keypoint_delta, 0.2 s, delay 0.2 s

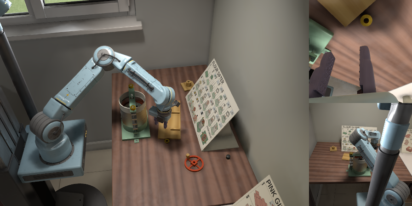R 11 1034 989, 0 100 0, 85 0 -52, 41. Camera 1153, -2 67 75, 100 4 0

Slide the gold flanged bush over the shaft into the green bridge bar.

R526548495495501479512500524
